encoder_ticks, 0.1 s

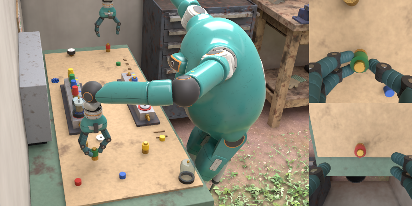R joints 120 97 -119 81 112 -76 -13, 452 -549 120, 1 0 -100, 97 24 1, 90, tips 0 -54 146, 12 53 147, -12 53 147. L joints 92 85 -83 90 -79 79 -142, 500 414 69, 0 0 -100, -97 -24 0, 18, tips 0 19 145, 12 -17 146, -12 -16 147. Torso joints 457. Base. Camera 444 1580 973, -11 -85 -52, -99 10 5
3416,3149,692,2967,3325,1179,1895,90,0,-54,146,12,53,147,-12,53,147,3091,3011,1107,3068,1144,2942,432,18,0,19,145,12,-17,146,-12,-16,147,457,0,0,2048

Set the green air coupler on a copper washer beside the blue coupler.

3415,3148,692,2966,3326,1179,1895,90,0,-54,146,12,53,147,-12,53,147,3123,3006,1116,3157,1140,2962,749,4,0,9,141,12,-9,143,-12,-10,144,457,0,0,2048
